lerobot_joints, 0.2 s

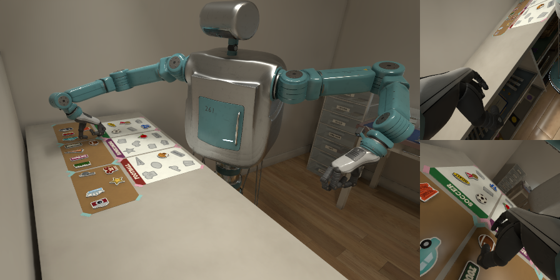R joints 40 71 -37 71 87 -115 -160, 324 -552 19, 0 -1 -100, -91 42 -1, 24, tips 17 20 106, 16 74 108, 7 44 74. L joints 79 125 -87 124 125 -47 -59, 273 459 132, 0 0 -100, -77 64 0, 28, tips 16 -17 107, 16 -76 107, 6 -44 75. Torso joints 261. Base. Camera 983 429 535, -80 -44 -41, -51 86 7
{"right_j1.pos": 39.9, "right_j2.pos": 70.8, "right_j3.pos": -37.0, "right_j4.pos": 70.8, "right_j5.pos": 87.3, "right_j6.pos": -115.0, "right_j7.pos": -160.4, "right_grip.pos": 25, "right_thumb_x.pos": 16.5, "right_thumb_y.pos": 19.8, "right_thumb_z.pos": 106.5, "right_index_x.pos": 16.3, "right_index_y.pos": 73.9, "right_index_z.pos": 107.9, "right_middle_x.pos": 6.6, "right_middle_y.pos": 43.5, "right_middle_z.pos": 73.8, "left_j1.pos": 78.9, "left_j2.pos": 125.2, "left_j3.pos": -87.0, "left_j4.pos": 123.9, "left_j5.pos": 125.0, "left_j6.pos": -47.4, "left_j7.pos": -58.7, "left_grip.pos": 29, "left_thumb_x.pos": 16.4, "left_thumb_y.pos": -16.9, "left_thumb_z.pos": 106.6, "left_index_x.pos": 16.3, "left_index_y.pos": -76.5, "left_index_z.pos": 107.2, "left_middle_x.pos": 6.3, "left_middle_y.pos": -43.6, "left_middle_z.pos": 74.8, "t1.pos": 261.1, "forward.pos": 0.0, "left.pos": 0.0, "turn_left.pos": 0.0}

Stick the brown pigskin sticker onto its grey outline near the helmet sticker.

{"right_j1.pos": 40.2, "right_j2.pos": 69.7, "right_j3.pos": -38.6, "right_j4.pos": 68.5, "right_j5.pos": 87.1, "right_j6.pos": -113.5, "right_j7.pos": -161.7, "right_grip.pos": 25, "right_thumb_x.pos": 16.5, "right_thumb_y.pos": 19.8, "right_thumb_z.pos": 106.5, "right_index_x.pos": 16.1, "right_index_y.pos": 73.9, "right_index_z.pos": 107.8, "right_middle_x.pos": 6.6, "right_middle_y.pos": 43.5, "right_middle_z.pos": 73.2, "left_j1.pos": 78.9, "left_j2.pos": 125.2, "left_j3.pos": -87.1, "left_j4.pos": 123.9, "left_j5.pos": 125.0, "left_j6.pos": -47.4, "left_j7.pos": -58.7, "left_grip.pos": 29, "left_thumb_x.pos": 16.6, "left_thumb_y.pos": -17.0, "left_thumb_z.pos": 106.0, "left_index_x.pos": 16.3, "left_index_y.pos": -76.6, "left_index_z.pos": 107.2, "left_middle_x.pos": 6.3, "left_middle_y.pos": -43.6, "left_middle_z.pos": 74.9, "t1.pos": 261.4, "forward.pos": 0.0, "left.pos": 0.0, "turn_left.pos": 0.0}
